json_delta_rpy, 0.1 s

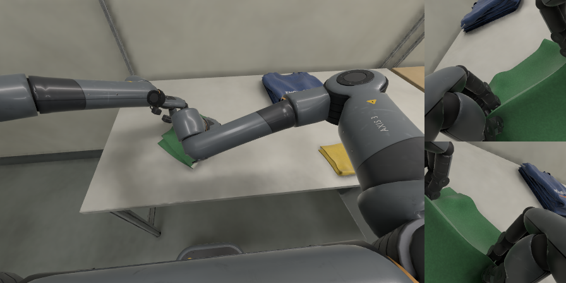R 515 -16 885, 7 4 -100, 76 -64 3, 3, tips 17 31 123, 24 51 125, 6 51 124, -13 48 121. L 621 82 882, -5 -6 -100, -58 82 -2, 1, tips 18 -45 119, 25 -61 124, 6 -63 125, -13 -57 122. Base. Head -5 52. Camera 125 -6 1365, 61 -5 -79, -9 -100 0

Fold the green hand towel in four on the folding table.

{"right": {"position": {"x": 0.2, "y": 0.1, "z": 8.4}, "rotation": {"roll": 0.0, "pitch": 0.0, "yaw": 0.2}, "grip": 0.00}, "left": {"position": {"x": 0.0, "y": -0.2, "z": 8.8}, "rotation": {"roll": 0.3, "pitch": -0.1, "yaw": 0.3}, "grip": 0.00}}
